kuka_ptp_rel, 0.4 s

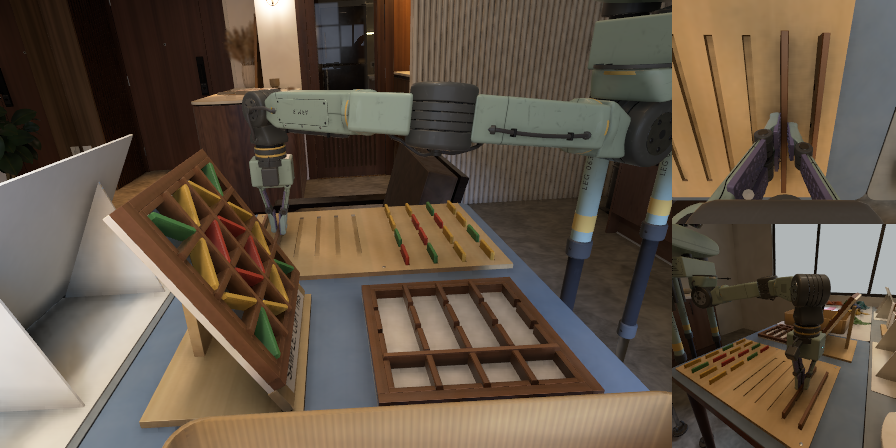R joints -3 99 94 65 80 90 46, 785 -320 30, 0 0 -100, 95 -31 0, 7. Torso joints 589. Base. Camera 915 489 354, -28 -88 -38, -94 33 -5

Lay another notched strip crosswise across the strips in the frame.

PTP_REL {A1 -5.71, A2 3.83, A3 -2.15, A4 6.32, A5 -2.90, A6 2.55, A7 -10.47}
GRIP(0.2)
